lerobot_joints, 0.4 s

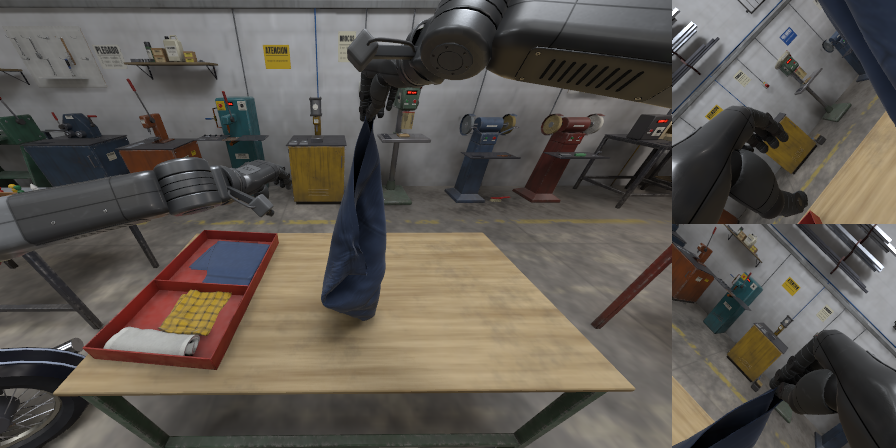R joints 139 31 -107 92 76 -50 53, 560 -66 1440, 56 10 -82, 77 31 56, 0, tips 13 47 123, 22 50 126, 3 50 127, -13 47 122, -28 49 109. L joints 112 50 -98 112 46 -46 57, 567 133 1262, 56 -11 -82, -74 39 -55, 62, tips 15 -8 124, 21 -86 126, 4 -85 125, -12 -86 122, -28 -89 109. Torso joints 383. Base. Camera 82 0 1496, 84 -1 -54, -1 -100 0
{"right_j1.pos": 139.4, "right_j2.pos": 31.3, "right_j3.pos": -106.7, "right_j4.pos": 92.1, "right_j5.pos": 75.8, "right_j6.pos": -49.7, "right_j7.pos": 53.4, "right_grip.pos": 0, "right_thumb_x.pos": 12.9, "right_thumb_y.pos": 47.1, "right_thumb_z.pos": 122.9, "right_index_x.pos": 22.2, "right_index_y.pos": 50.2, "right_index_z.pos": 125.7, "right_middle_x.pos": 2.6, "right_middle_y.pos": 50.0, "right_middle_z.pos": 126.7, "right_ring_x.pos": -12.9, "right_ring_y.pos": 47.2, "right_ring_z.pos": 121.7, "right_little_x.pos": -27.6, "right_little_y.pos": 49.0, "right_little_z.pos": 109.4, "left_j1.pos": 112.0, "left_j2.pos": 50.2, "left_j3.pos": -98.3, "left_j4.pos": 111.5, "left_j5.pos": 46.2, "left_j6.pos": -45.7, "left_j7.pos": 57.4, "left_grip.pos": 65, "left_thumb_x.pos": 14.7, "left_thumb_y.pos": -8.2, "left_thumb_z.pos": 124.4, "left_index_x.pos": 21.1, "left_index_y.pos": -85.7, "left_index_z.pos": 125.6, "left_middle_x.pos": 4.2, "left_middle_y.pos": -85.4, "left_middle_z.pos": 125.3, "left_ring_x.pos": -12.3, "left_ring_y.pos": -86.2, "left_ring_z.pos": 121.6, "left_little_x.pos": -27.7, "left_little_y.pos": -88.5, "left_little_z.pos": 109.0, "t1.pos": 383.0, "forward.pos": 0.0, "left.pos": 0.0, "turn_left.pos": 0.0}

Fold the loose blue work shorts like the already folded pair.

{"right_j1.pos": 139.5, "right_j2.pos": 30.8, "right_j3.pos": -106.8, "right_j4.pos": 92.0, "right_j5.pos": 74.8, "right_j6.pos": -50.4, "right_j7.pos": 55.8, "right_grip.pos": 0, "right_thumb_x.pos": 20.9, "right_thumb_y.pos": 84.0, "right_thumb_z.pos": 99.8, "right_index_x.pos": 18.2, "right_index_y.pos": 25.2, "right_index_z.pos": 112.9, "right_middle_x.pos": 5.2, "right_middle_y.pos": 35.5, "right_middle_z.pos": 118.2, "right_ring_x.pos": -12.8, "right_ring_y.pos": 48.0, "right_ring_z.pos": 121.7, "right_little_x.pos": -27.6, "right_little_y.pos": 48.9, "right_little_z.pos": 109.4, "left_j1.pos": 112.1, "left_j2.pos": 50.7, "left_j3.pos": -98.7, "left_j4.pos": 111.8, "left_j5.pos": 46.5, "left_j6.pos": -44.8, "left_j7.pos": 55.9, "left_grip.pos": 64, "left_thumb_x.pos": 14.7, "left_thumb_y.pos": -9.3, "left_thumb_z.pos": 124.4, "left_index_x.pos": 21.0, "left_index_y.pos": -85.6, "left_index_z.pos": 125.6, "left_middle_x.pos": 4.2, "left_middle_y.pos": -84.5, "left_middle_z.pos": 125.3, "left_ring_x.pos": -12.3, "left_ring_y.pos": -85.3, "left_ring_z.pos": 121.6, "left_little_x.pos": -27.7, "left_little_y.pos": -87.0, "left_little_z.pos": 109.0, "t1.pos": 383.0, "forward.pos": -0.1, "left.pos": 0.1, "turn_left.pos": 0.0}
